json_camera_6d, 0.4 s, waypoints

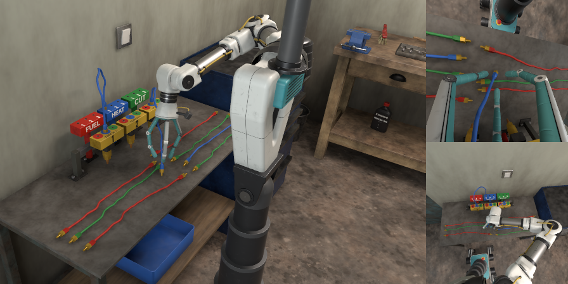R -180 52 1503, -12 95 29, -77 9 -64, 47, tips 0 -31 199, 25 15 199, -25 15 199. Base. Camera 929, 8 -84 -53
{"arm": {"position": [-0.180, 0.052, 1.503], "rotation": [0.631, 0.301, -0.715, -0.766, 0.094, -0.636], "gripper": 0.047, "thumb": [0.000, -0.031, 0.199], "index": [0.025, 0.015, 0.199], "middle": [-0.025, 0.015, 0.199]}, "base": [0.000, 0.000, 0.000]}

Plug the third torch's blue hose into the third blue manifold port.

{"arm": {"position": [-0.184, 0.087, 1.522], "rotation": [0.673, 0.304, -0.674, -0.718, 0.046, -0.695], "gripper": 0.047, "thumb": [0.000, -0.031, 0.199], "index": [0.026, 0.015, 0.199], "middle": [-0.026, 0.015, 0.199]}, "base": [0.000, 0.000, 0.000]}
